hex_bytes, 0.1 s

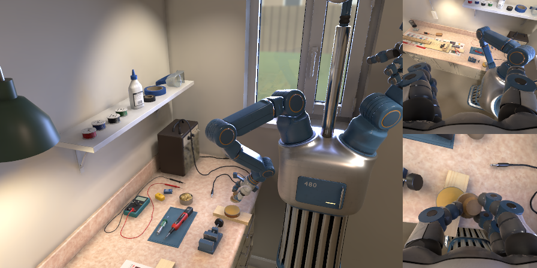R 149 890 1231, -52 81 25, 27 -13 96, 17, tips 0 -21 115, 18 21 118, -17 17 117. L 524 213 902, -83 55 12, 9 -9 99, 115, tips 0 72 116, 15 -71 117, -15 -71 117. Camera 1001, -1 42 91, 100 3 0

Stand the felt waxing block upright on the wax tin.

80977282D83280A7B4F9E800800800800800800800800800800800800800800800000800800800800800800800800800
